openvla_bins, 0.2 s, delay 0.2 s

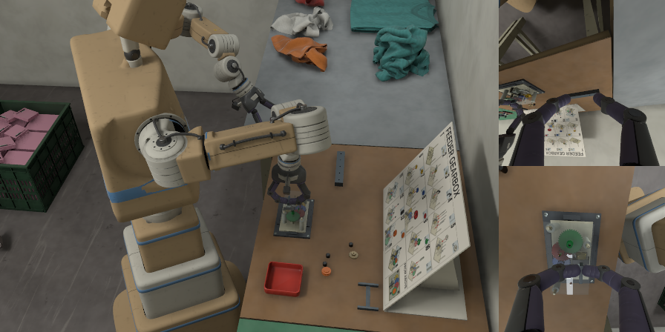R 108 106 1598, 3 75 66, -99 -9 14, 0, tips 0 -10 130, 0 7 130. L 84 -118 1764, 63 72 27, 43 -62 65, 35, tips 0 26 146, 0 -25 147. Base. Camera 1196, -7 -75 -66

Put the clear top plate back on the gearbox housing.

128 128 128 128 128 128 29 128 126 128 128 131 128 128 128 128 128 128 128 70 128 128 128 128 128 128 128 128 128
